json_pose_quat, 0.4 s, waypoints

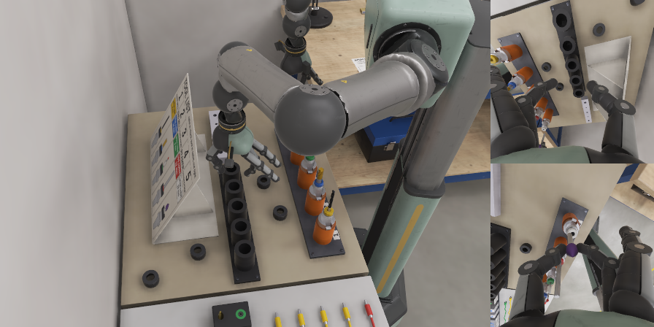R 295 -119 1076, -6 -5 -100, -71 -70 8, 12, tips 0 -17 144, 23 78 145, 0 13 145, -23 86 142. L 416 281 1135, -2 -1 -100, 100 0 -2, 46, tips 0 33 145, 23 -103 129, 0 -31 147, -23 -102 129. Base. Camera 289 984 1951, 9 -66 -74, -99 -15 1
{"right": {"position": [0.295, -0.119, 1.076], "rotation": [0.036, 0.921, -0.387, -0.018], "gripper": 0.012, "thumb": [0.000, -0.017, 0.144], "index": [0.023, 0.078, 0.145], "middle": [0.000, 0.013, 0.145], "ring": [-0.023, 0.086, 0.142]}, "left": {"position": [0.416, 0.281, 1.135], "rotation": [0.004, -0.708, -0.706, 0.008], "gripper": 0.046, "thumb": [0.000, 0.033, 0.145], "index": [0.023, -0.103, 0.129], "middle": [0.000, -0.031, 0.147], "ring": [-0.023, -0.102, 0.129]}, "base": [0.000, 0.000, 0.000]}

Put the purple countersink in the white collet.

{"right": {"position": [0.286, -0.120, 1.068], "rotation": [0.039, 0.921, -0.386, -0.021], "gripper": 0.001, "thumb": [0.000, -0.006, 0.140], "middle": [0.000, -0.002, 0.139], "ring": [-0.023, 0.089, 0.140]}, "left": {"thumb": [0.000, 0.032, 0.145], "middle": [0.000, -0.032, 0.146], "ring": [-0.023, -0.102, 0.130]}}
